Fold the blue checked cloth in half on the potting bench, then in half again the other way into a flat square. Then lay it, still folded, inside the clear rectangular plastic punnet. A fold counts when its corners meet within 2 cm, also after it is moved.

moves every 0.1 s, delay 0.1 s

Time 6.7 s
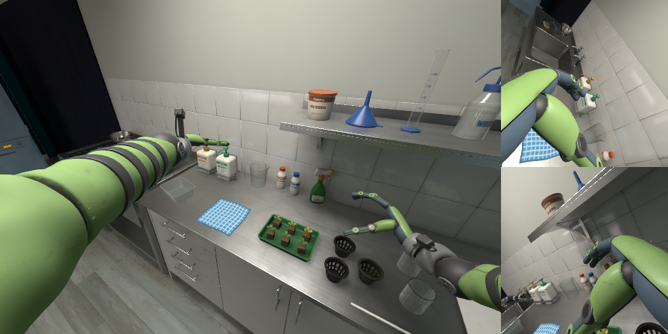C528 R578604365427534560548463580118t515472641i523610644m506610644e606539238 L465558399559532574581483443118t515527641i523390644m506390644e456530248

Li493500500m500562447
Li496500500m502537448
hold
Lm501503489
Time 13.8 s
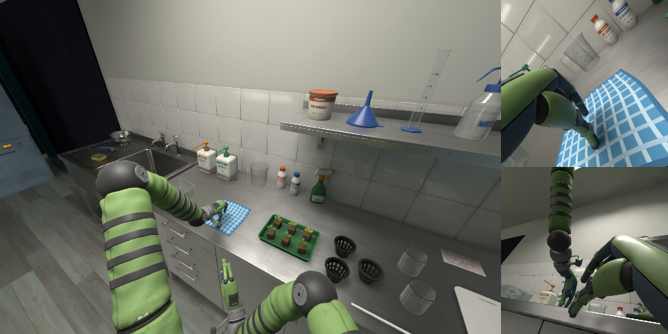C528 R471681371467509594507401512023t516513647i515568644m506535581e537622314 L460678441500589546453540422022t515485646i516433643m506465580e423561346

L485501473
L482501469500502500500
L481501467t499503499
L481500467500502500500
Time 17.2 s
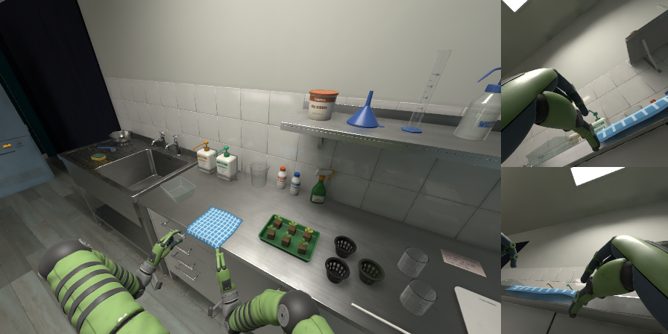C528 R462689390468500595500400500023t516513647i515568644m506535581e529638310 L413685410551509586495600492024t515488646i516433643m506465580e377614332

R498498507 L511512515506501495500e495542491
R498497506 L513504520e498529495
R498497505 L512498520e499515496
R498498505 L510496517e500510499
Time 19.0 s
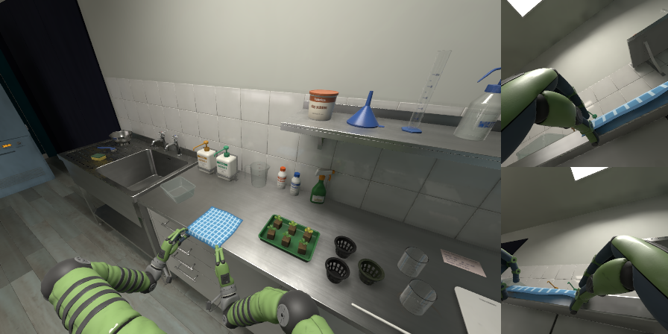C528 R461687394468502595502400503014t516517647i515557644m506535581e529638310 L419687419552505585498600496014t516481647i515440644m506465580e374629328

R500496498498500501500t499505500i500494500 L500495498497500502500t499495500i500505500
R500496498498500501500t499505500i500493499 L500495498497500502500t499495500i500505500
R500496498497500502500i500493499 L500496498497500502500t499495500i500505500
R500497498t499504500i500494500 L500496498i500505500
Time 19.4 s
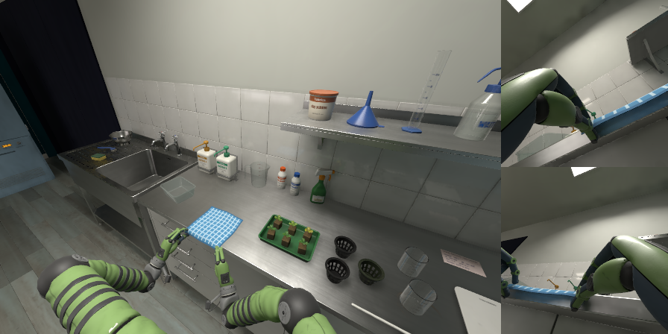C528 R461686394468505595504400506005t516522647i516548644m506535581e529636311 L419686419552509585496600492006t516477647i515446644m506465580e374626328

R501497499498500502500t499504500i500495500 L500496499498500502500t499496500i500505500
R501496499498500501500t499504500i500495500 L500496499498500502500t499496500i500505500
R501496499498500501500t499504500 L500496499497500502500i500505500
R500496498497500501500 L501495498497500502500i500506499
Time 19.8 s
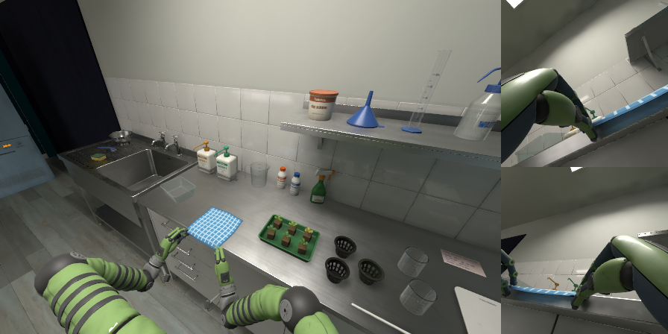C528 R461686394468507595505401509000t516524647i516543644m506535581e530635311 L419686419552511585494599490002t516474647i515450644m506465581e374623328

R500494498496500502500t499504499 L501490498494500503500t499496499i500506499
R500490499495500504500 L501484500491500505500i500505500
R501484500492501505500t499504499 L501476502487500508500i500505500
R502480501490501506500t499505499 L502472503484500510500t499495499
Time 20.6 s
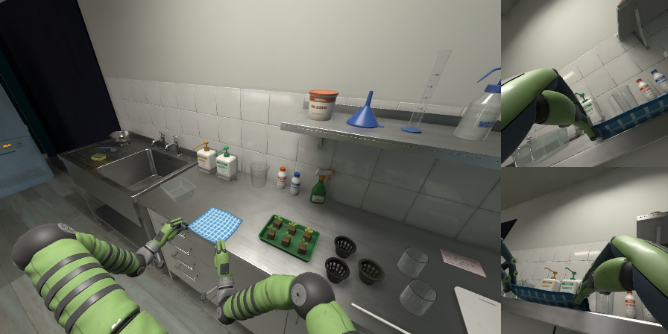C528 R461678395468520593516405526000t516527646i515543645m506534581e536623313 L420676421548541578479591465000t516473646i515456645m506465580e379594327

R507474510482502510500t501528497i505475485 L508474511480500513500m501500496
R508474512482502509500m500500496 L509475512480501513500i505526485m501500496
R509476513482502509500m500500496 L510477514480500513500
R510478515482502509500i505478487m500500496 L511479517480500512500m500500496
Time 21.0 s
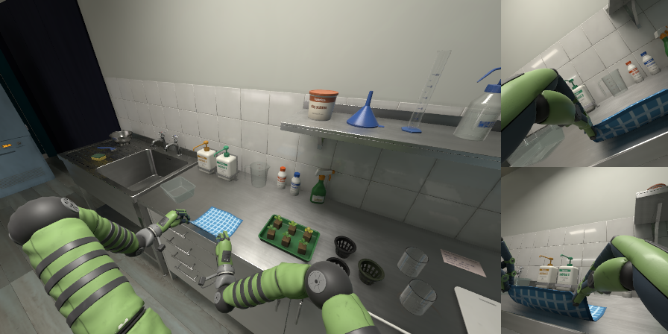C528 R463670399467537587528416547000t516529646i515540644m506535578e544613314 L422669424539567563465575443000t516472646i515457645m506464578e390574326

R511480518481501510500m500500496 L513481520480500512500
R513482520481501510500m500500496 L514482522480500512500m500500496
R513483521482501509500 L515484522480500512500m500500496
R514485520483502508500m500500496 L514485522481500512500
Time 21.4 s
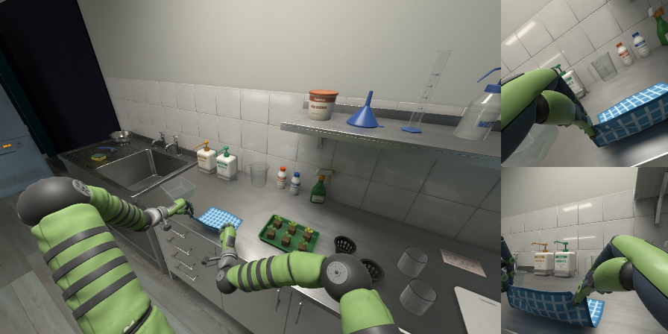C528 R467665405464551578538432563000t516529646i515540644m506536576e552606314 L426664430529584545456554428000t516471646i515457645m506464576e401561326

R511487517486501507500 L511487519484500510500m501500496
R509489513489501506500m501500496 L508489515488500508500
R505493507 L505493508493499505500m500500496
Rt500526497m500500496 Lm500500496
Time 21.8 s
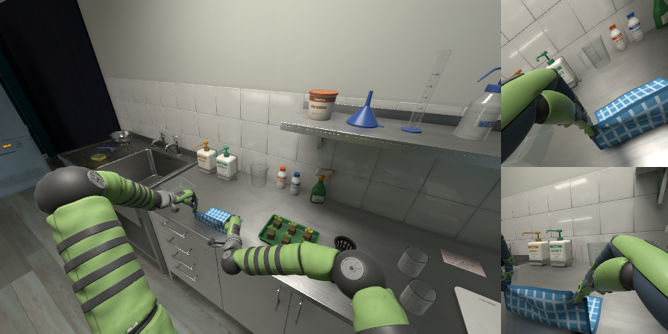C528 R470662410461559570543445571000t517530646i515540644m506536575e558602313 L429661435520593530451536421000t516471646i515456645m507464575e409556329

Rm500500496
R501499499 Lm501500496
Rm500500496
hold
Lm500500496
R501499500499500500500m501500496 L501499499
R505501505496500502500 L504501505496500502500
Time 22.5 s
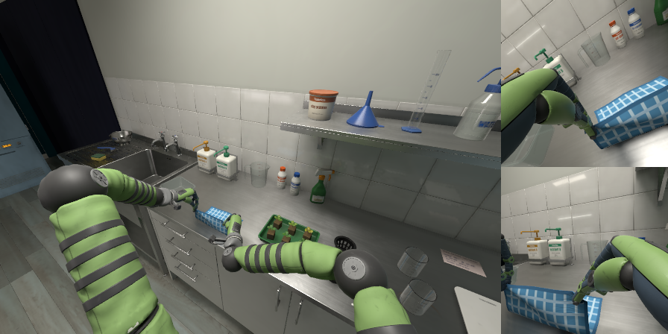C528 R470661411460561569544447572000t517530646i515540644m506536572e558601313 L429661436518594528451533419000t516471646i515456645m507464573e410556329

R509504512493500504500 L508504511492501505500m500500496
R514509521488501506500m500500496 L514508520487501508500
R518512527485501508500 L517511525484500510500e529512535
R519513529483501508500 L519512529482500511500m500500496e537515541
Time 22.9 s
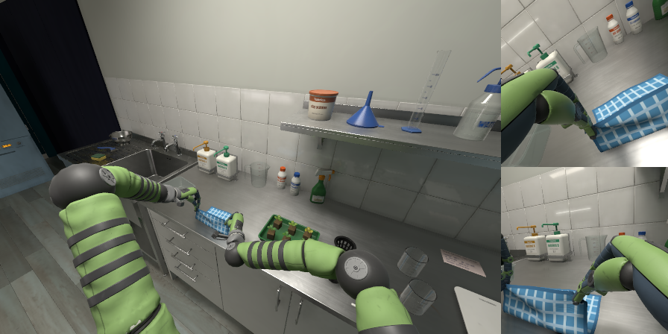C528 R472662414458563566546452575000t517530646i515540644m507536571e560602314 L430662439515596523450527418000t516471646i515456645m506463571e414557334

R519514528484500508500 L518513529482499512500
R517514525487500506500m500500497 L517514527484500511500
R515515521490500505500 L516516524486499510500e547523541
R512516518492500504500 L514518522489500508500e543526537
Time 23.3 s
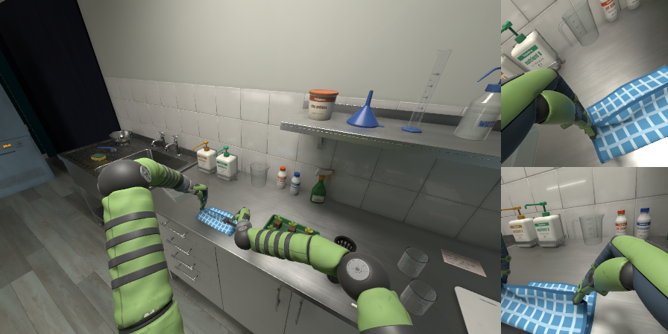C528 R478668424452571552550473582000t517531646i515540644m507536570e562606314 L436668448502600500448501415000t516471646i515456645m506463569e426562347

R511518517493501503500m500500497 L514519520491500506500e541528534
R511517516494501503500 L513519518493500505500m501501497e536529530
R510516514495500502500 L512518516494500504500e532528525
R507511509497500502500 L508513511e523522519
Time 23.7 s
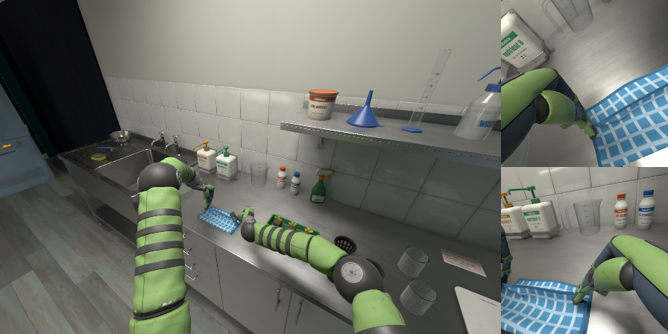C528 R482674430450573546551483584000t517531646i515540644m506537569e560611315 L440674455494599488448487416000t516471646i515456645m506463569e440570358

R505505505 L505506505498500502500e513514511
L501501501
hold
hold
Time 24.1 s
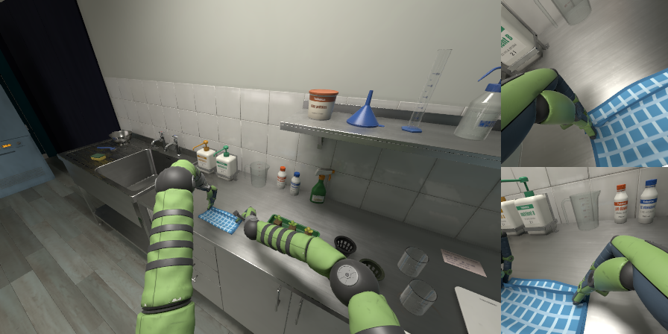C528 R484677432448574544552486585000t517531646i515540644m506537569e559614315 L442678458492598484449482416000t516471646i515456645m507464568e446575363

hold
R502499501 L502498500
R504499504 L503498502e506505504
R505499506 L504498504e508507506
R505498506 L503499504e509508506
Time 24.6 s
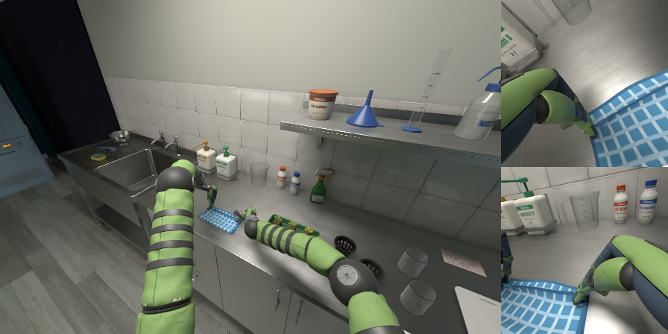C528 R484677433448574544552486584000t517531646i515540644m506537569e559614315 L442677458491598484449482416000t516471646i515456645m507464568e446575363

L502499503
R502499501
hold
hold
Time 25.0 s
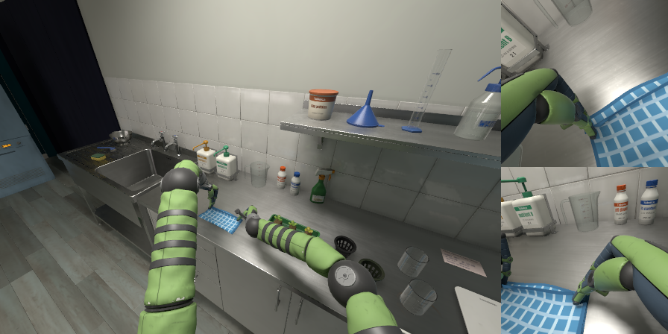C528 R485677435448574544552486585000t517531646i515540644m506537569e558615315 L443678460491598484449482416000t516471646i515456645m507464568e449577364

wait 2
R501497498t500525497 L500497499
R501496498t499515499i502489492m500499501 L501496499t500484499i503514491m500501501e505502502
R501495498t499496501i500512499m500498505 L501495499t499502501i500492498m500502506e507503503
R500495498t498484500i498522500m500497510 L502495500t498515500i499477500m500502510e508503502
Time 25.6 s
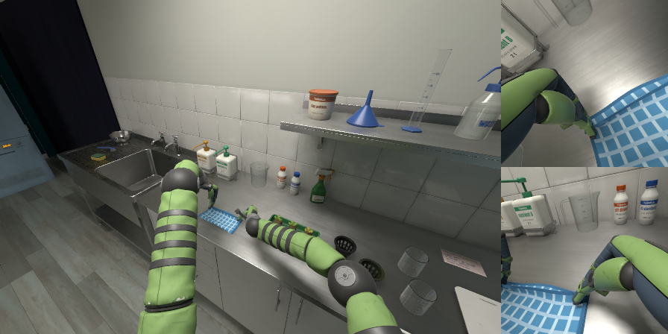C528 R485677435448574544552486584000t517531646i515541644m506536569e558615315 L443677460491598485449482416000t517471646i516456645m507464569e449577364

R500495498t498481500i499523501m500499506 L501495500501501500500t497519500i497476499m500501506e504503502
R500493498t498486499i500518501m500500503 L501494500t498515499m500500503
R502487497m500500503 L501492500502503499500t498506499i499494499m500500503
R505479495 L501490500503505498500
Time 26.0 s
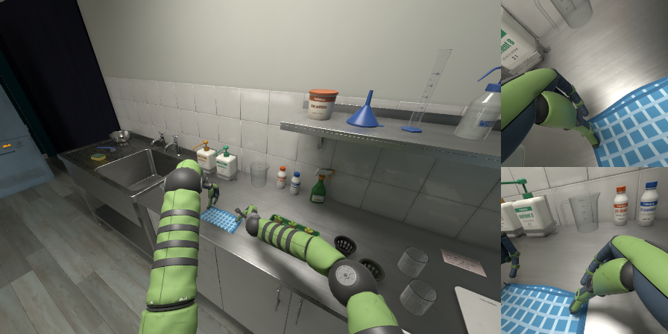C528 R485676435448574544552486584017t516517647i514563644m506533576e558614315 L444676460491598485448483416020t516484647i515433644m506466575e451577364

R507469493e512483498 L501488500504508496500t499500500i500501500m500500503
R508464491m501500503 L501486499504510495500
R509460489 L501486499505512495500m500500503
R510461485501500499500 L500486499505512495500
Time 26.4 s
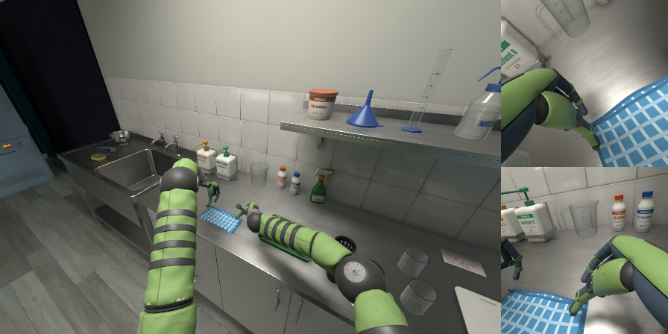C528 R487669434448574544552486584021t516515646i515568644m506533577e562608314 L444673461493599489443487419023t516487646i515431644m506466577e448576363

R510466471503501496500m500500503 L501488498506513495500m501500503
R510471455504501493500 L501490495507515494500
R510475442506501491500e530459484 L502494491507517493500
R511476436507501490500e529459481 L502497487508519492500m500500503
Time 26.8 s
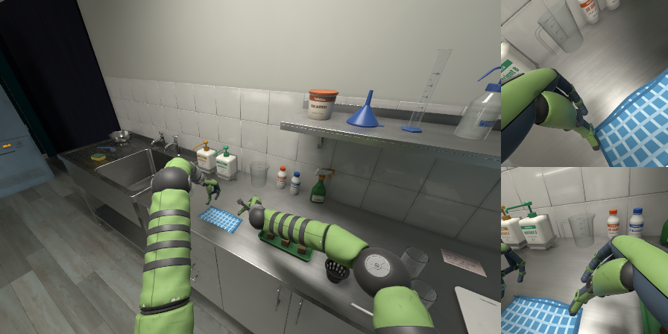C528 R490657428450574546552483584021t517515647i515569644m506533578e569597311 L444670461498600495431495428023t516487646i515431644m506466578e442575362

R510477433507502490500m500501503e525461480 L502499486508520491500
R511477433507502490500 L502500485509520491500
R510477433507502490500 L502500486509519491500
R512478434507502490500 L502501485509519492500
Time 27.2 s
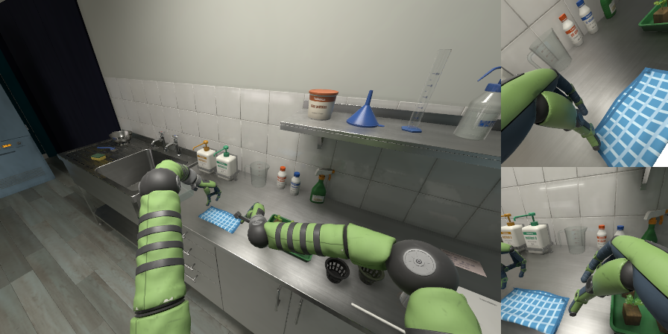C528 R494649408460575552551471581021t517514647i515569644m506533579e579583305 L445669458507600504417508445023t517487646i515431644m506466579e435576361

R521481437506502490500 L502501485509520492500
R532485442505502491500e521468473 L502501485508520492500
R543489447505501492500e528472471 L502501486508520491500
R548492450505501493500e531475469 L503500486508520491500
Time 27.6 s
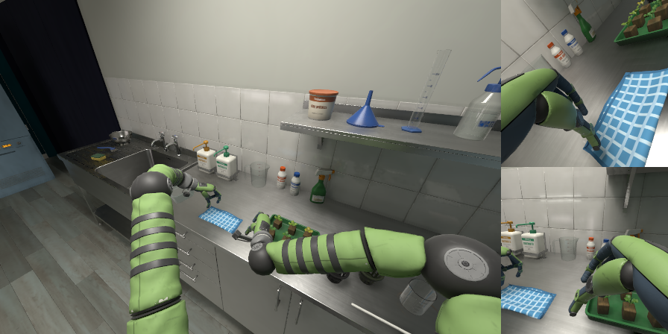C528 R499643387469574559549459577022t516514646i515569644m506534579e584570296 L447670454518598511408521466023t517487646i515431644m506466579e429578360

R550493451505501493500e530475467 L502501486509520492500
R549493452504501493500e528475465 L501501486509520492500
R549493453504502493500e526476465 L501501487509519492500
R546493456504502494500e523478465 L501501487508518492500
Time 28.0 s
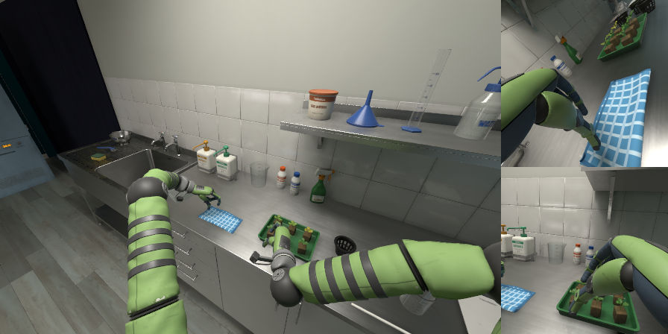C528 R517639369477573565545449573022t516514647i515569644m506534579e594561285 L448670450532594516406533494023t517487646i515431644m506466579e424583361

R539495463504501495500e518483470 L502501489506516493500
R529496472503501496500e513487476 L502500491505512495500
R517497483e507492486 L501500495503508497500
R508498491
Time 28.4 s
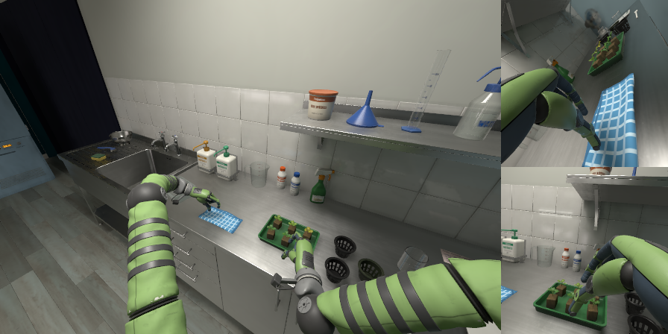C528 R531638357482571568543443570022t516514646i515569644m506534579e600555274 L449670447542589516410540515023t517487646i515431644m506466579e422589363

L500499498
hold
hold
hold
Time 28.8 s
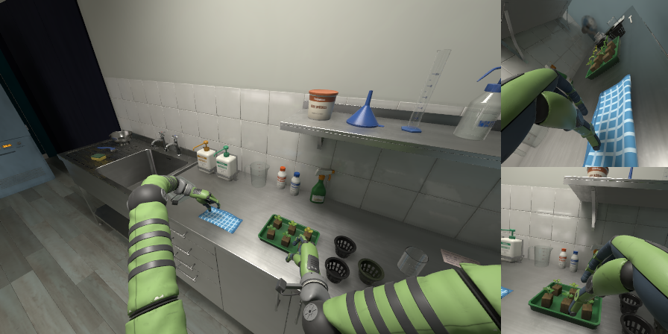C528 R533637355483571569543442570022t516514646i515569644m506534579e601554273 L449671446544589515411541518023t517487646i515431644m506466579e422591363

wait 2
Le504501502
Le511500505
Le517499507
Le521500508
L501499499e521501508
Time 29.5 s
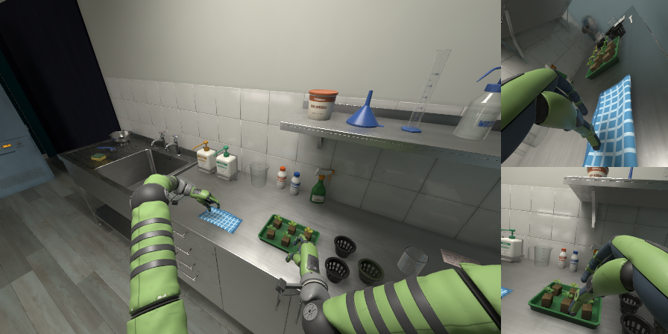C528 R533637355483571569543442570022t516514647i515569644m506534579e601554273 L449671446544589515411541518023t517487646i515431644m506466579e424590364

Le521502508
Le521502508
Le522504508
Le522505508
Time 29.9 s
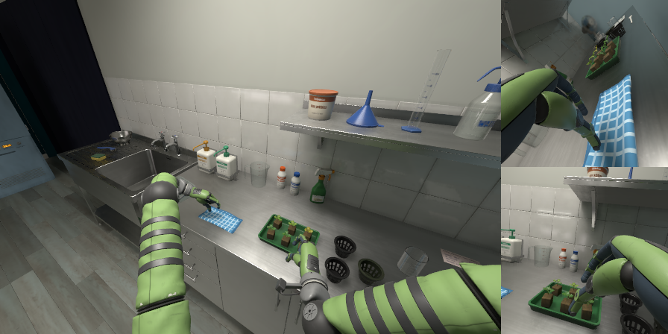C528 R533637355483571569543442570022t516514647i515569644m506534579e601554273 L449671446544588515411541518023t517487646i515431644m506466579e431590367

Le522507508
Le522507508
Le522509508
Le521510508
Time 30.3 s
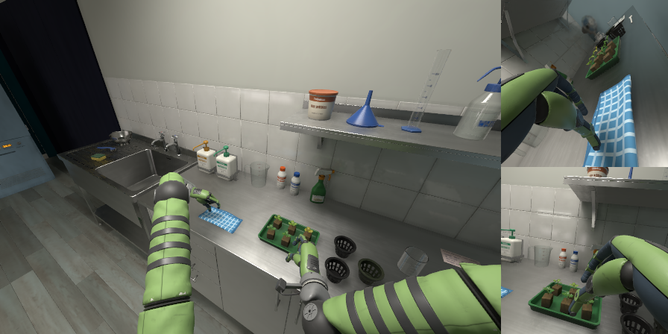C528 R533637355483571569543442570022t516514646i515569644m506534579e601554273 L449671446544589515411541518023t517487646i515431644m506466579e438591369

Le521512508
L499499502e517515507
L495501510e505525508
L491504519e488535508
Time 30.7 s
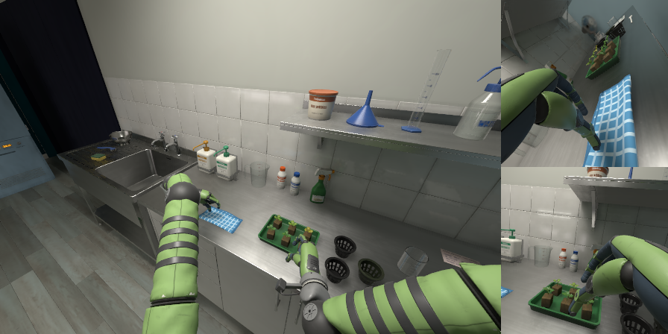C528 R533637355483571569543443570022t516514646i515569644m506534579e601554273 L449671446544589515411541518023t517487646i515431644m506466579e445595372

L489507524
L490510524
L494512519
L499512514
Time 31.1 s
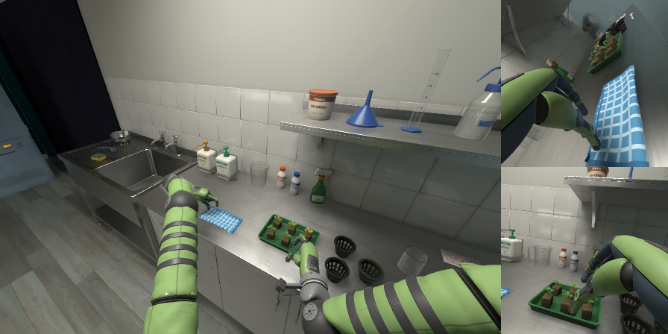C528 R533637355483571569543443570022t516514646i515569644m506534579e601554273 L446673454544589515411541518023t517487646i515431644m506466579e440607374

L502508511
L504504511
L504502510
L504503508
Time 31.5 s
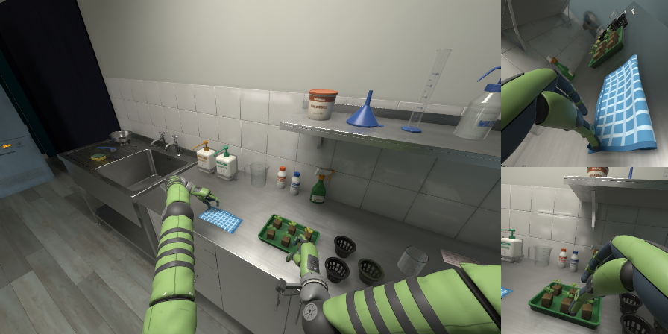C528 R533637355483571569543443570022t516514647i515569644m506534579e601554273 L446676459544589515411541518023t517487646i515431644m506466579e435618374

L503503505
L503501502t498500500
L503494500e498504499
L504487497
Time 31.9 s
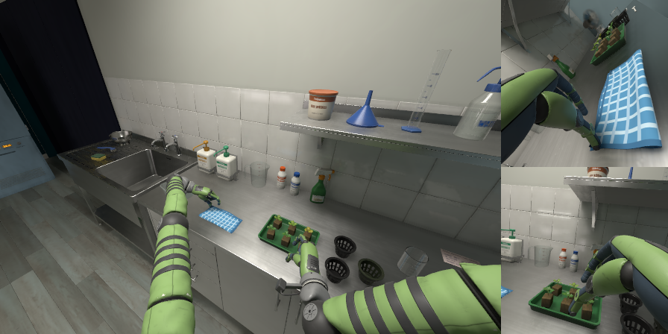C528 R533637355483571569543442570022t516514646i515569644m506534579e601554273 L447677462544589515411541518023t517487647i515431644m506466579e429629373

L508481492t497501500
L511479485t498500500
L514479481
L519484477t499500500
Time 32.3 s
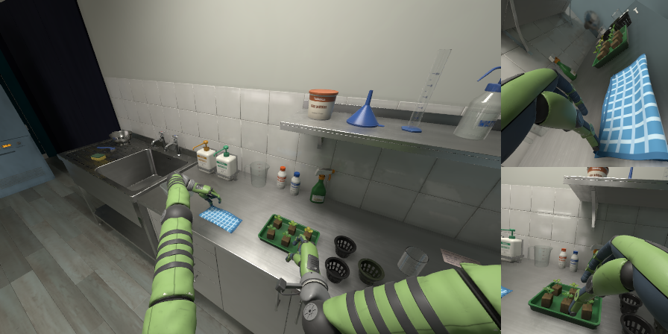C528 R533637355483571569543443570022t516514647i515569644m506534579e601554272 L449673460544588516411541518024t516487647i515431644m506466579e436617374

L529490472
L539495466
L547497459
L552499455
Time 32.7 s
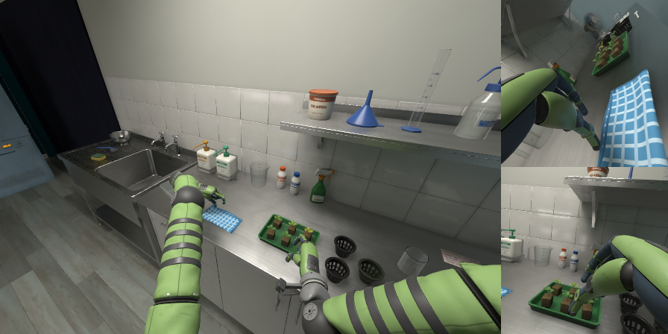C528 R533637355483571569543442570022t516514647i515569644m506534579e601554272 L455669454544588516411541518023t516487647i515431644m506466579e450597373

L552500455
L550501457e539462482
L542503466
L532505475
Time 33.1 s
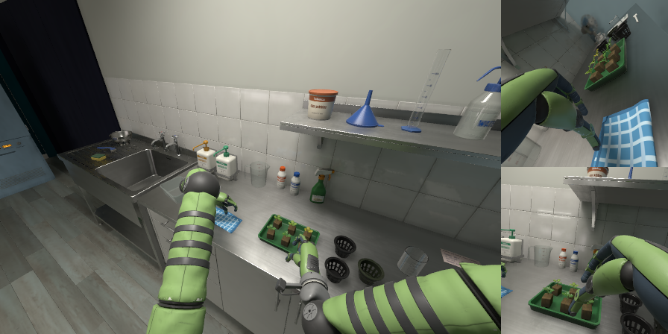C528 R533637355483571569543443570022t516514646i515569644m506534579e601554273 L474670438544588516411541518023t516487647i515431644m506466579e464581367

L519505485
hold
hold
hold
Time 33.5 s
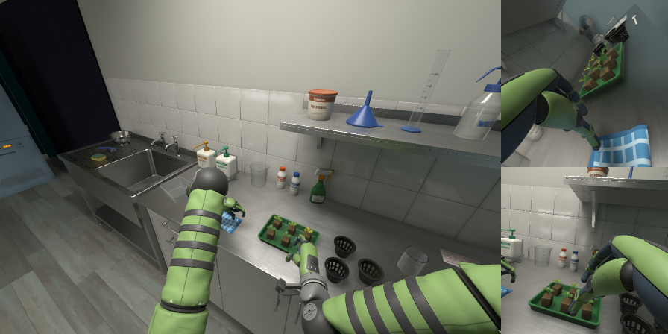C528 R533638355483571569543443570022t516514646i515569644m506534579e601554273 L482672432544589516411541518023t516487647i515431644m506466579e469576364

hold
L500499499500496503500t499495500i501505500
L499500499500492506500t499490500i501510500
L498501498499486509500t499497500i501503499m500500501
L497501498499483512500i499501500m500501502
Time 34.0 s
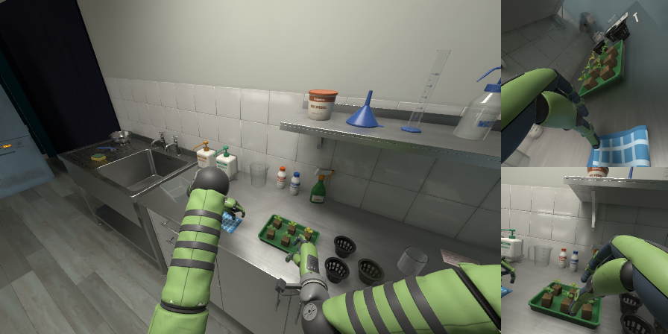C528 R533638355483571569543443570022t516514646i515569644m506534579e601554273 L482672432542589516410540516020t516485647i515434644m506466579e471575363

L496502498499481513500t498496500i499503501
L496502498499480514500t499496500i500503501
L496502498499480514500i500504500
L496502499499480515500t499500500e528484480
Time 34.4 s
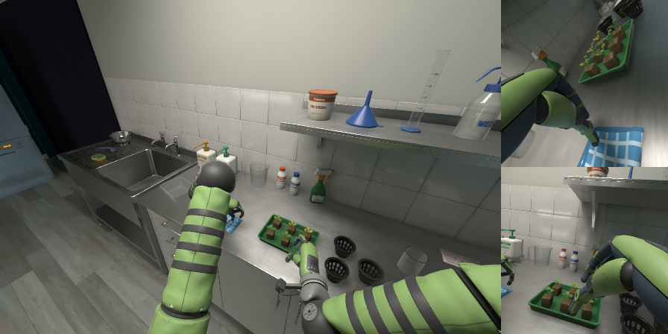C528 R533638355483571569543443570022t516514646i515569644m506534579e601554273 L480673432524594522404526495013t516481647i515439644m506466580e476568358

L496502499499480515500t499497500i500505498m501500499e529487480
L496502499499481514500t499498500i500501500m500500501e530490482
L497503499500483513500t498499500i500502500m500500501
L497504499500486510500t499498499i500503499m500500499
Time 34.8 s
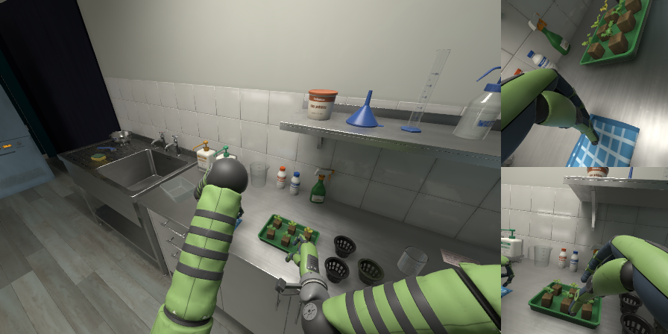C528 R533637355483571569543443570022t516514647i515569644m506534579e601554273 L477674432503597524404510472010t516479647i515442643m506466579e485562351

L499508499500491507500t499499499i500499500m500500502
L499511499t499498499i500501499
L500513499t499499499i500498501
L500513499m500501502
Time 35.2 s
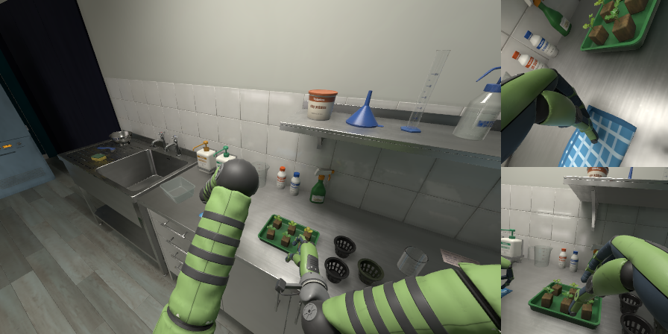C528 R532638355483571569543443570022t516514646i515569644m506534579e601554273 L476677432491597523408501461008t516477647i515442643m506465579e490562349

L500510499
hold
Lt499502499
hold
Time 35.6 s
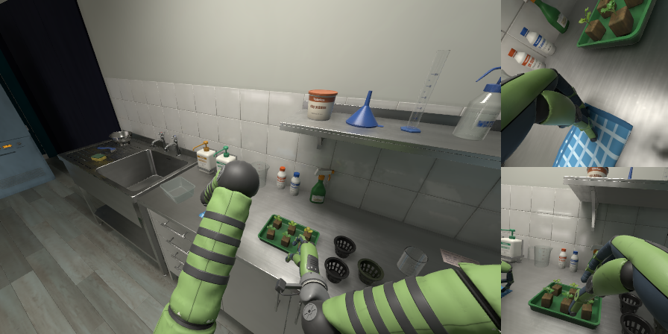C528 R533638355483571569543442570022t516514646i515569644m506534579e601554273 L476680433490597523408500460006t516475646i515441644m506466581e491564350

Lt499503500
Lt498503500m500501500
L501502499t498509500i500496500
L502502500t498515500i500490500
L503502500t499518499i500489500
L504502501t499516499
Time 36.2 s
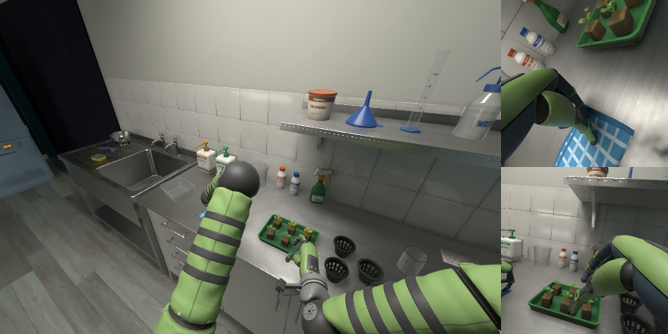C528 R533638355483571569543443570022t516514646i515569644m506534579e601554273 L476680433490597523408500460015t515481647i515437644m506467580e491564350

L504502501t500512499
L505502501t500507499
L504501501t501498500i500504499m501499500
L504501501t501487502i500510498m501499497
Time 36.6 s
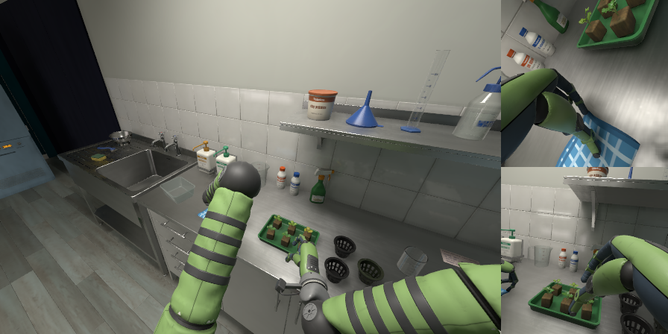C528 R532638355483571569543443570022t516514647i515569644m506534579e601554273 L477681433490597523408500460032t514496646i515430644m506467581e492564350

L505501501499500502500t501477503i501517495m501500496
L505502500498500506500t502473502i502519493m500500496
L504503500497500507500t501481501i501510497m500500496
Lt501506499i499482505m500501502
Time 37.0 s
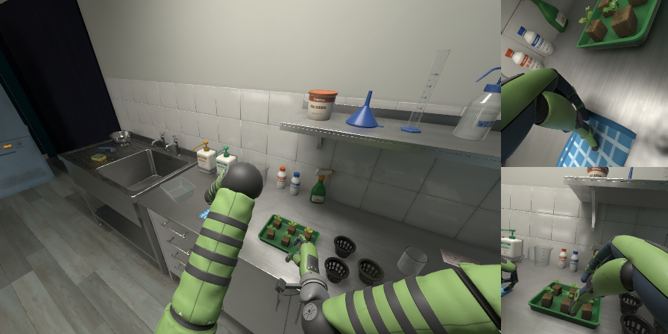C528 R533638355483571569543442570022t516514646i515569644m506534579e601554273 L479681434487597522408497460012t515484647i516447639m506465579e494565350

Lt500513498
Lt500514498
Lt500509498i499491502
L500502499t499503499i499491502
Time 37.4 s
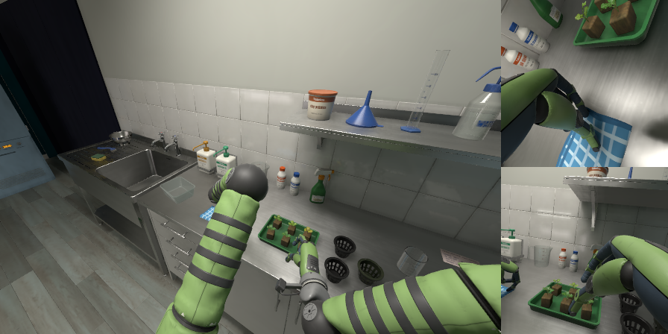C528 R533638355483571569543443570022t516514646i515569644m506534579e601554273 L479681434483596520409492460023t516489646i516436642m506465580e496566349

L501502499t499499500i499491502
Lt499498500i500490502
hold
Lt498499500i500491503
